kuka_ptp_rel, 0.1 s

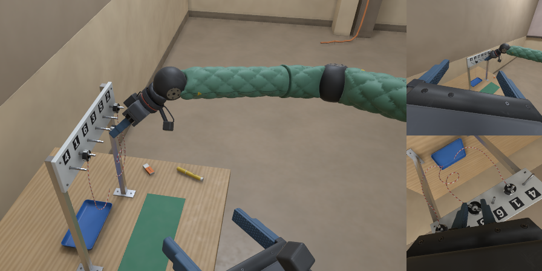R joints 68 44 -62 83 -117 52 -140, 1046 -292 431, 69 29 -67, -6 94 35, 29. L joints 69 64 -59 139 28 -40 -134, 681 143 669, 80 -60 -7, -60 -76 -26, 110. Torso joints 887. Camera 617 432 1077, 19 -75 -63, -97 -25 0

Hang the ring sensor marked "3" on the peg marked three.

R: PTP_REL {A1 0.27, A2 -0.64, A3 -0.05, A4 -1.19, A5 0.27, A6 -0.14, A7 -0.68}
R: GRIP(23.1)
